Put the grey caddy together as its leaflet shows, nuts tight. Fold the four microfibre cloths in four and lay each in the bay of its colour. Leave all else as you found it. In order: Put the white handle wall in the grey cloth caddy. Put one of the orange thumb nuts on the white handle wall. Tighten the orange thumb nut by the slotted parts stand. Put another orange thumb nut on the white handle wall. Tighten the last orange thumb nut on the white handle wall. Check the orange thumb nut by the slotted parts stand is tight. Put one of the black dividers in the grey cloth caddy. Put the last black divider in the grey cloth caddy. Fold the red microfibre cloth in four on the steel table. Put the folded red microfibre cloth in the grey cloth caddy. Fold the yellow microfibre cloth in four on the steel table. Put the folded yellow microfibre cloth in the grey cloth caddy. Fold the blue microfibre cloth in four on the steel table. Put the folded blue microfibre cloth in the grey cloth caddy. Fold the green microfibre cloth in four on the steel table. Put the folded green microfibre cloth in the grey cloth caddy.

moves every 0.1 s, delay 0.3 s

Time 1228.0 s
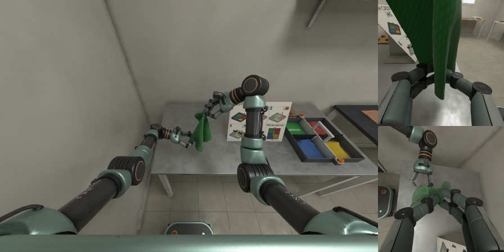C549 R523605363441576528500466594000t500490646i512507648m488503647e557612286 L507659356596528490489500401004t500510642i512489644m488488644e446608291 E500549

Lt500502502m500499501
Lt500503502i500499501m500499501
hold
Lt500497499i500503500m500503500
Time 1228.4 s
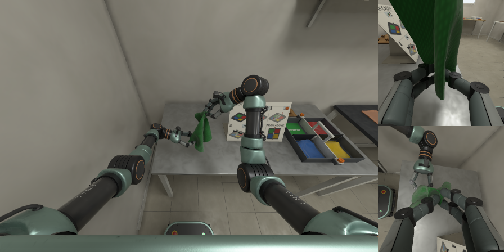C549 R523605363441576528500466594000t500490646i512507648m488503647e557612286 L507659357596528490489500401000t500508642i512491645m488490644e446607291 E500549

Lt500489495i500508497m500508497
Lt500483491i500514494m500514494
Lt500484492i500513494
Lm500512495
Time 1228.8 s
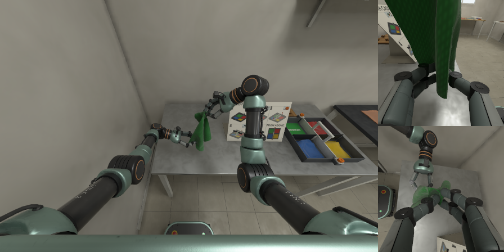C549 R523605363441576528500466594000t500490646i512507648m488503647e557612286 L507659357596528490489500401001t500509644i512491645m488491645e446607291 E500549

hold
hold
Lm500512495
hold
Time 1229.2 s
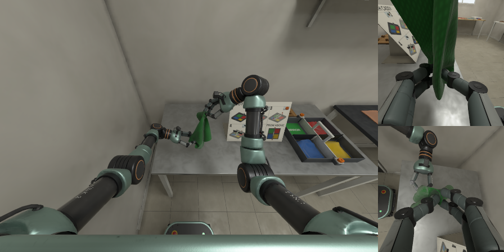C549 R523605363441576528500466594000t500490646i512507648m488503647e557612286 L507659357596528490489500401000t500506643i512493645m488492645e446607291 E500549

hold
Li500513494
hold
hold
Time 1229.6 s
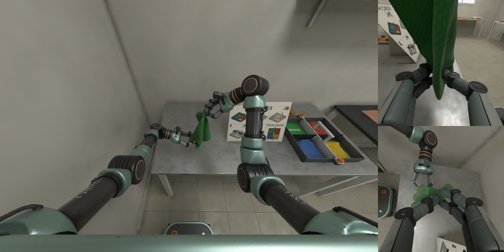C549 R523605363441576528500466594000t500490646i512507648m488503647e557612286 L507659357596528490489500401000t500506643i512493645m488493645e446607291 E500549

R500499498 L499498498
R501503495499500500500 L495498496502500502500
R503507491 L489496493503499505500
R503509488 L486496489503498506500
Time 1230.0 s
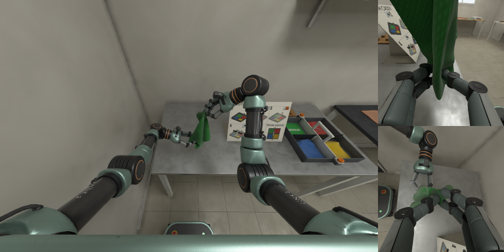C549 R523605363441576528500466594000t500490646i512507648m488503647e557612286 L507659357596528490489500401000t500506643i512493645m488493645e446607291 E500549

R504511485499500501500 L484494487504497507500
R504514484 L482494487505496509500
R506517483498500501500 L479494486506496510500
R505517482 L479494486506497510500
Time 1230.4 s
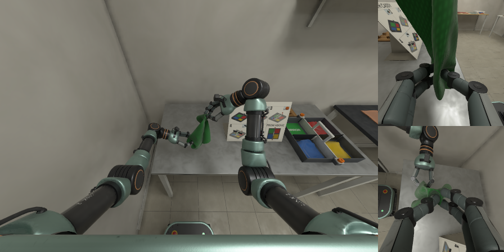C549 R524608359441576527501466594000t500490646i512507648m488504647e558616282 L503658354594535493491503400000t500506643i512493645m488493645e445617280 E500549

R506516482498500500500 L479494486505497510500
R505516482 L479494487505496510500
R505516482498499500500 L479494486505496510500
R505517482 L479494486506497510500
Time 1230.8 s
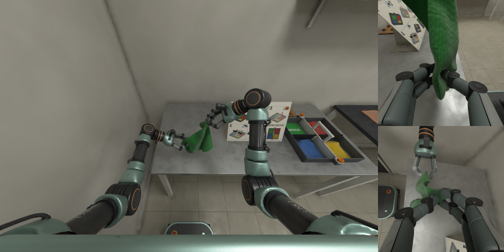C549 R526615353440576526501469595000t500490646i512507648m488504647e562621275 L495656349588548501496510401000t500506643i512493645m488493645e442625268 E500549

R504515480499500501500 L483494483505497509500
R502512477499500501500 L488495479503498507500
R501511474 L490495475501498506500
R500510474499500500500 L491495475501499505500
